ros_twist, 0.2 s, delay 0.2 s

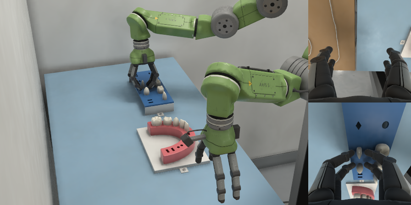R 529 -291 883, -2 14 -99, -99 -14 0, 23, tips 18 -19 147, 18 20 147, -18 19 147, -18 -19 147. L 426 397 988, 0 0 -100, 14 -99 0, 126, tips 18 74 147, 18 -74 147, -18 -74 147, -18 74 147. Base. Camera 666 1193 1677, -10 -86 -51, -99 13 -2

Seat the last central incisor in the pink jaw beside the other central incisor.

right_twist: {linear: {x: 0.000, y: 0.000, z: 0.000}, angular: {x: 0.00, y: 0.00, z: 0.00}}
right_gripper: {position: 0.010}
right_thumb: {thumb_x: 0.000, thumb_y: 0.012, thumb_z: 0.000}
right_index: {index_x: 0.000, index_y: -0.012, index_z: 0.000}
right_middle: {middle_x: 0.000, middle_y: -0.010, middle_z: 0.000}
right_ring: {ring_x: 0.000, ring_y: 0.010, ring_z: 0.000}
left_twist: {linear: {x: 0.000, y: 0.000, z: 0.000}, angular: {x: 0.00, y: 0.00, z: 0.00}}
left_gripper: {position: 0.126}
left_thumb: {thumb_x: 0.000, thumb_y: 0.000, thumb_z: 0.000}
left_index: {index_x: 0.000, index_y: 0.000, index_z: 0.000}
left_middle: {middle_x: 0.000, middle_y: 0.000, middle_z: 0.000}
left_ring: {ring_x: 0.000, ring_y: 0.000, ring_z: 0.000}
cmd_vel: {linear: {x: 0.000, y: 0.000}, angular: {z: 0.00}}
